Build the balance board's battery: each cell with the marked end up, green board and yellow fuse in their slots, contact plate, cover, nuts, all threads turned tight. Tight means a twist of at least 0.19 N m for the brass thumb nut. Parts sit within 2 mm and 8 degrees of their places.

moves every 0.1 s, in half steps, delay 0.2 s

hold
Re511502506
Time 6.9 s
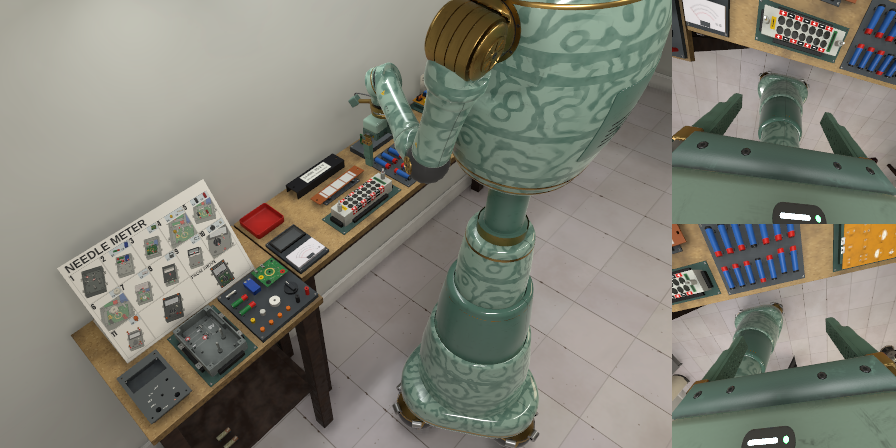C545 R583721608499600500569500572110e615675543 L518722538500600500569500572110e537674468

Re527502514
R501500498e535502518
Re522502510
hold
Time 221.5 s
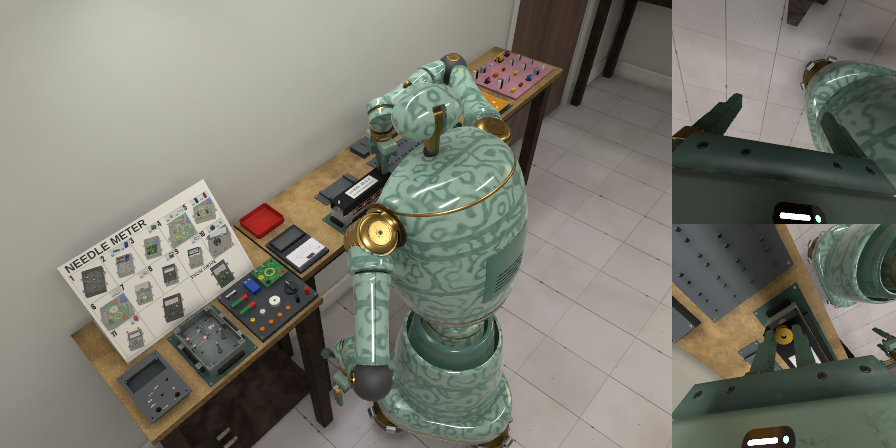C545 R519771580500600499533499406024e576711624 L488872443500600500570500571110e503765395

R498500499502618501500
R498500499502620501500
R498500499502618501500
R498500499503616500500
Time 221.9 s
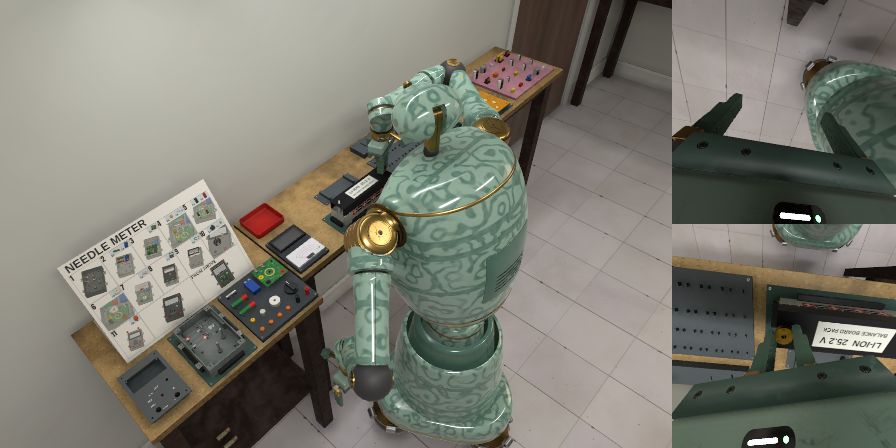C545 R519771580500600499438500422024e576718624 L488872443500600500570500571110e503765395

R498500499503616500500
R500500497502618501500
R500500497502618501500
R500500497502618501500
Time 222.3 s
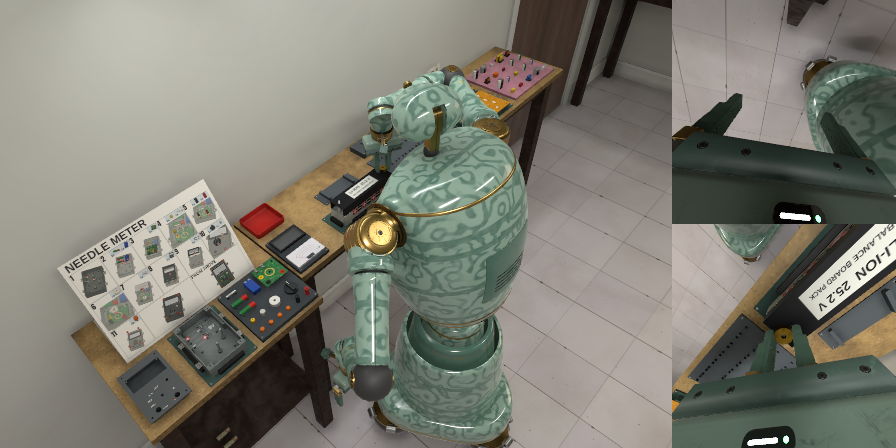C545 R520771580500600500400500498024e576724624 L488872443500600500570500571110e503765395

R498500496502618501500
R498500496502618501500e494526498
R498498496500608503500
R498498496500568503500
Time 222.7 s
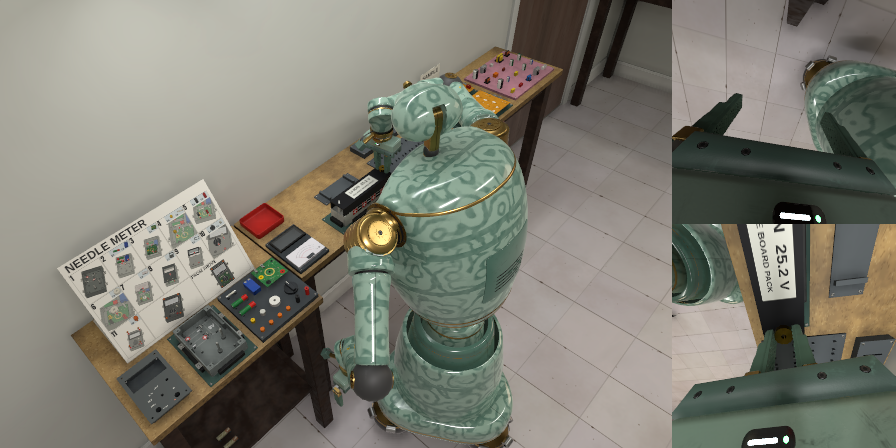C545 R520771580501600500436500577024e575730624 L488872443500600500570500571110e503765395

R498498496499524502500
R498498496500504500500
hold
hold
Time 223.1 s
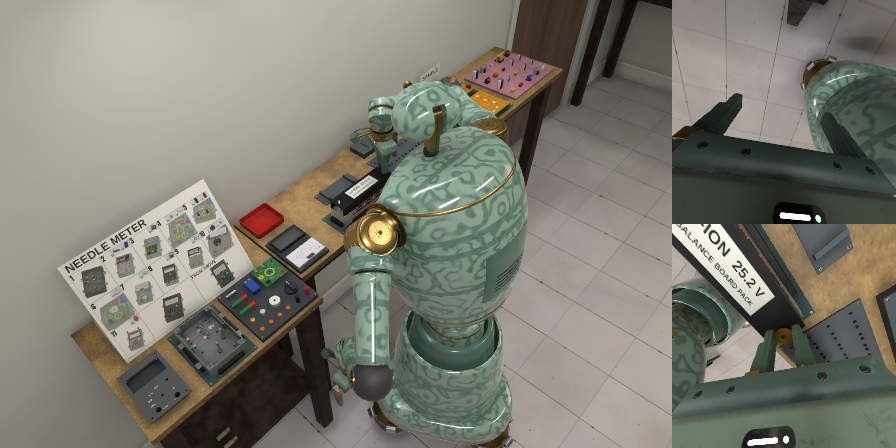C545 R520771580500600500463500593024e575732624 L488872443500600500570500571110e503765395

R498500496499448502510
R498500499499400502508
R498500499500382500500
R500498500498382499500
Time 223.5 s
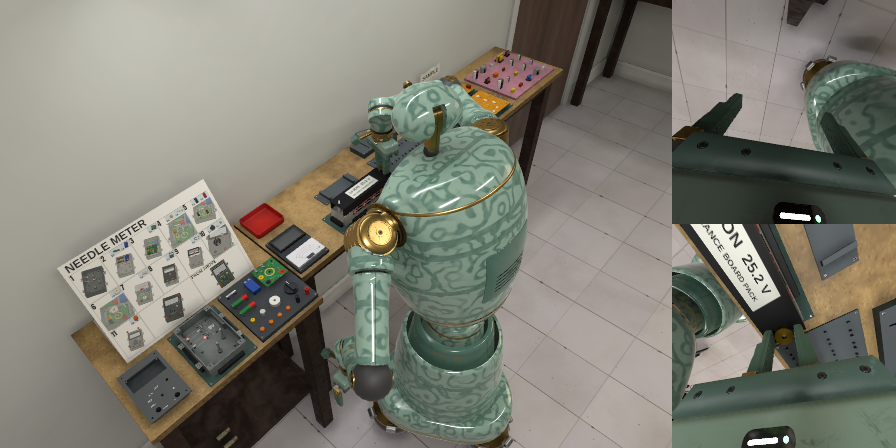C545 R520771580500600500432500574032e575729624 L488872443500600500570500571110e503765395

R500498500498382499500
R499500502497384500500
R498500499497382500500
R498498499500384500500
